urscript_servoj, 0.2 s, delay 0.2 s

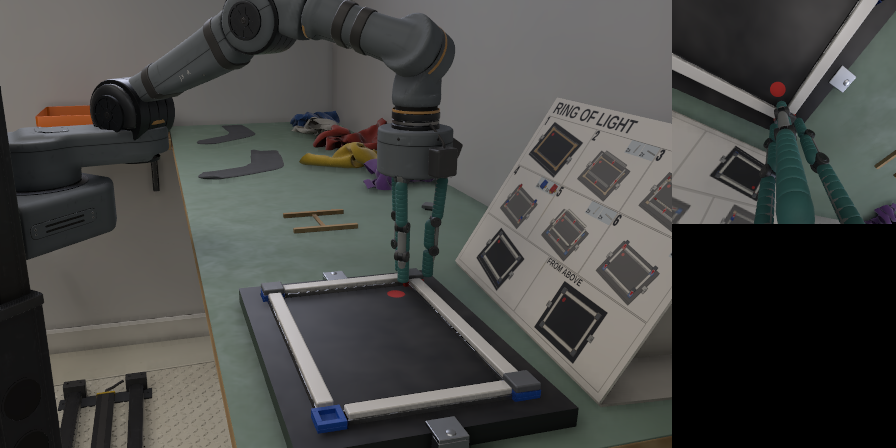R joints 33 53 54 54 -25 86 39, 225 -570 45, 0 0 -100, -50 87 0, 32. Torso joints 717. Base. Camera -582 -910 381, 83 47 -30, 50 -87 0
servoj([0.5829, 0.9174, 0.9369, 0.9371, -0.4360, 1.5016, 0.6860])
rq_move(191)
set_torso([0.717])
set_base([0.000, 0.000, 0.0000])

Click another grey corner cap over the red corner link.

servoj([0.5799, 0.9219, 0.9316, 0.9427, -0.4351, 1.5003, 0.6847])
rq_move(161)
set_base([0.000, 0.000, 0.0001])
